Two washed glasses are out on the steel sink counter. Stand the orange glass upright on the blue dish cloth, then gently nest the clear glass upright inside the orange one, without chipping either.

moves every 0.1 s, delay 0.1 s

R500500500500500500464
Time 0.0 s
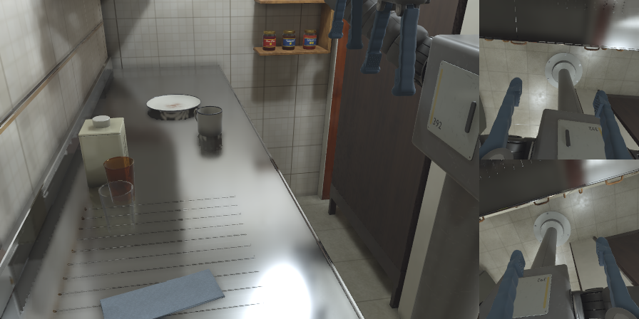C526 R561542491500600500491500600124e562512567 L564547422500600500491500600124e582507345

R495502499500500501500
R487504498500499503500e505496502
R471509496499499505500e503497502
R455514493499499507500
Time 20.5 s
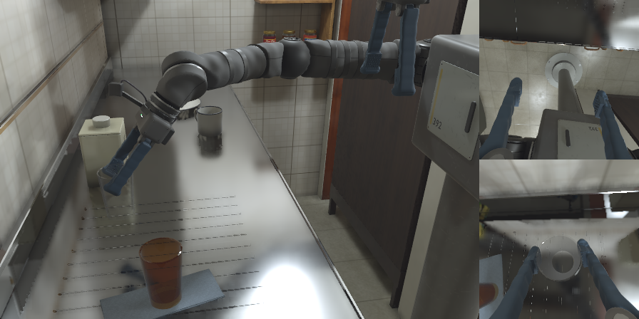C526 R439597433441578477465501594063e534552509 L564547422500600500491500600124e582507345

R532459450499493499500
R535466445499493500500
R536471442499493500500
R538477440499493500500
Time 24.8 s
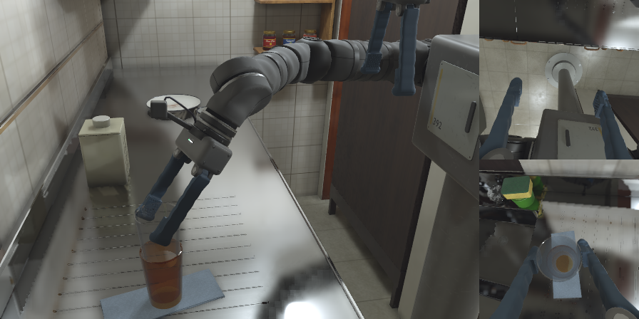C526 R469596387446578468452503588063e541550483 L564547422500600500491500600124e582507345

hold
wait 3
R500499500500500500540
hold
hold
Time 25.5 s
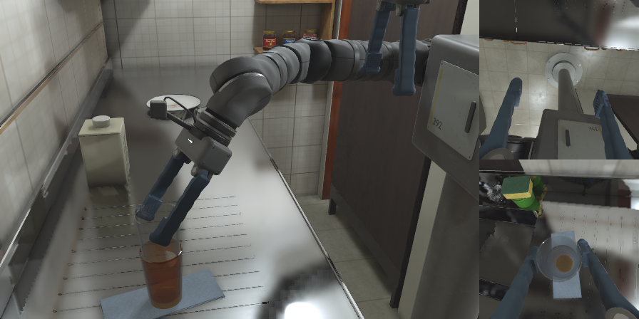C526 R469596387446578468452503588063e541550483 L564547422500600500491500600124e582507345

hold
hold
hold
hold
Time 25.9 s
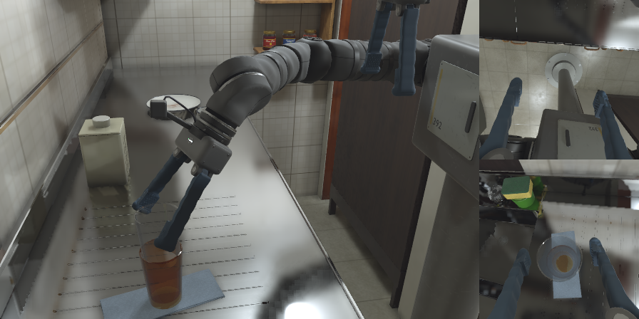C526 R469596387446578468452503588104e541550483 L564547422500600500491500600124e582507345

R501495500
R501488500
R501473501
R503459503
R510450509
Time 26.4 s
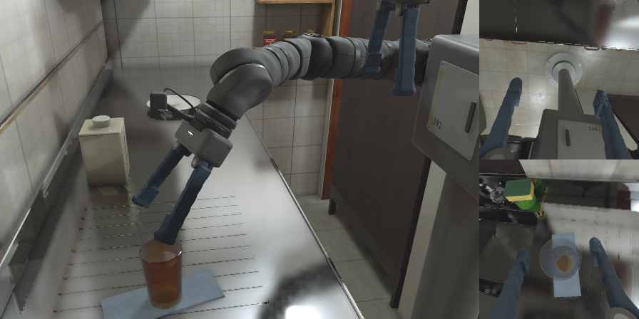C526 R469589387446578468452503588104e541546483 L564547422500600500491500600124e582507345

R519447516
R526453522
R528462523
R524473520
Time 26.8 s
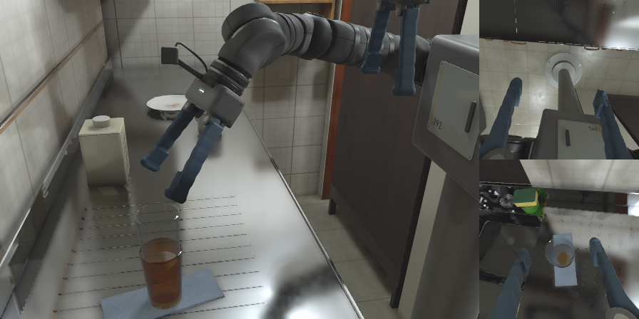C526 R475574393446578468452503588104e541535491 L564547422500600500491500600124e582507345

R518482515
R511490510
hold
hold
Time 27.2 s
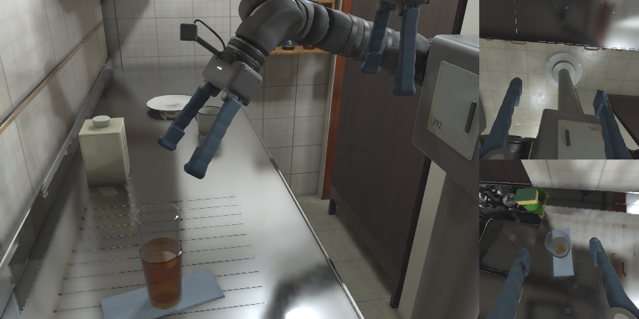C526 R480570397446578468452503588104e540531496 L564547422500600500491500600124e582507345

hold
hold
hold
hold
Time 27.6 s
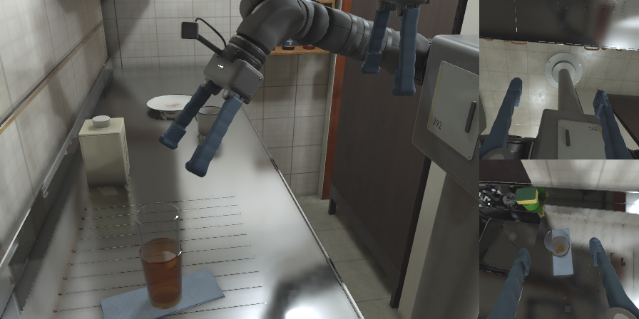C526 R480569397446578468452503588104e540531496 L564547422500600500491500600124e582507345

hold
hold
hold
hold
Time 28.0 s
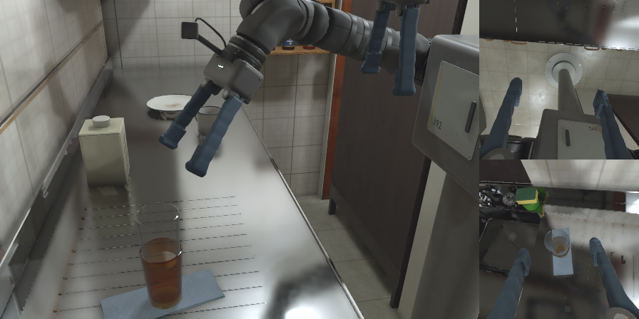C526 R480569397446578468452503588104e540531496 L564547422500600500491500600124e582507345

done
